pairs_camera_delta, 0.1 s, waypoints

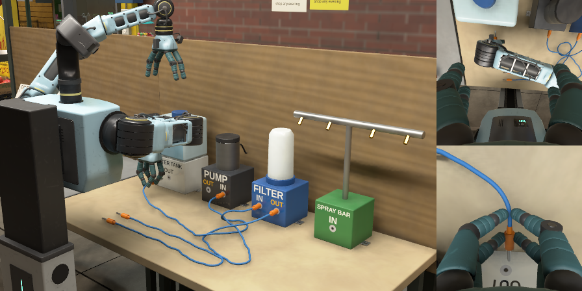R -250 133 2043, -3 97 23, -79 -16 59, 2, tips 18 -8 132, 19 9 132, -19 12 130, -19 -12 130. L -181 -244 1911, 1 96 27, 79 16 -59, 112, tips 19 66 131, 19 -66 131, -19 -66 131, -19 66 131. Base. Camera 735, -1 -96 -27

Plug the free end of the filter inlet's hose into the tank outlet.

R: position x=+2 y=+1 z=+3 rotation rx=+0.1 ry=+3.6 rz=+1.0 grip=-2 thumb thumb_x=+1 thumb_y=+39 thumb_z=-32 index index_x=+0 index_y=-50 index_z=-52 middle middle_x=+0 middle_y=-46 middle_z=-42 ring ring_x=+0 ring_y=+46 ring_z=-42 | L: position x=+0 y=+0 z=+0 rotation rx=+0.1 ry=+0.0 rz=-0.1 | base forward=+0 left=+0 turn_left=+0.0
